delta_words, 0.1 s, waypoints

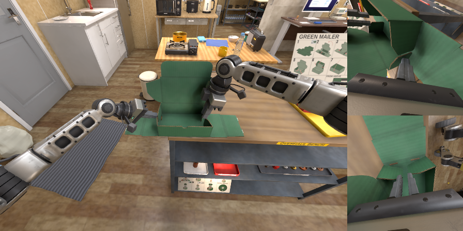R 130 394 395, -19 98 1, -1 1 -100, 15. L -85 424 415, 70 59 41, -64 77 1, 0. Base. Head 0 46. Camera 1302, 0 72 70, 100 0 0

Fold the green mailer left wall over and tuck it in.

R right 3 down 8 near 1 tipnear 1 tipright 1 open 2 L right 37 away 6 tipnear 2 cw 2 tipleft 3 B500500500 E501499
